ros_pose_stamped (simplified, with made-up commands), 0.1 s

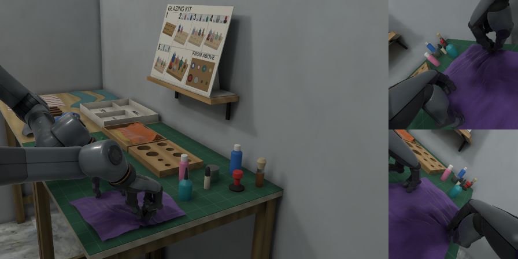R 415 -389 31, 5 1 -100, 99 10 5, 0, tips 16 37 123, 24 52 125, 6 52 125, -13 40 67. L 398 -216 19, -2 1 -100, -98 18 2, 55, tips 16 -11 124, 27 -83 125, 6 -82 125, -13 -40 67. Base. Camera 49 -1109 531, 55 77 -32, 82 -57 5
right_pose: {position: {x: 0.4153, y: -0.3885, z: 0.0313}, orientation: {x: 0.672, y: 0.740, z: 0.019, w: 0.016}}
right_gripper: {position: 0.0000}
right_thumb: {thumb_x: 0.0164, thumb_y: 0.0372, thumb_z: 0.1231}
right_index: {index_x: 0.0239, index_y: 0.0524, index_z: 0.1248}
right_middle: {middle_x: 0.0056, middle_y: 0.0516, middle_z: 0.1245}
right_ring: {ring_x: -0.0131, ring_y: 0.0404, ring_z: 0.0669}
left_pose: {position: {x: 0.3980, y: -0.2157, z: 0.0192}, orientation: {x: 0.639, y: -0.769, z: -0.011, w: 0.003}}
left_gripper: {position: 0.0552}
left_thumb: {thumb_x: 0.0164, thumb_y: -0.0107, thumb_z: 0.1236}
left_index: {index_x: 0.0268, index_y: -0.0825, index_z: 0.1249}
left_middle: {middle_x: 0.0056, middle_y: -0.0822, middle_z: 0.1247}
left_ring: {ring_x: -0.0131, ring_y: -0.0401, ring_z: 0.0667}
base: {forward: 0.0000, left: 0.0000, turn_left: 0.000}

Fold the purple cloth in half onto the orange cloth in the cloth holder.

right_gripper: {position: 0.0001}
right_thumb: {thumb_x: 0.0164, thumb_y: 0.0412, thumb_z: 0.1241}
right_index: {index_x: 0.0239, index_y: 0.0513, index_z: 0.1248}
right_middle: {middle_x: 0.0056, middle_y: 0.0506, middle_z: 0.1245}
right_ring: {ring_x: -0.0135, ring_y: 0.0404, ring_z: 0.0671}
left_pose: {position: {x: 0.3972, y: -0.2155, z: 0.0160}, orientation: {x: 0.639, y: -0.769, z: -0.010, w: 0.002}}
left_gripper: {position: 0.0550}
left_thumb: {thumb_x: 0.0166, thumb_y: -0.0108, thumb_z: 0.1236}
left_index: {index_x: 0.0271, index_y: -0.0821, index_z: 0.1247}
left_middle: {middle_x: 0.0056, middle_y: -0.0821, middle_z: 0.1247}
left_ring: {ring_x: -0.0133, ring_y: -0.0402, ring_z: 0.0664}
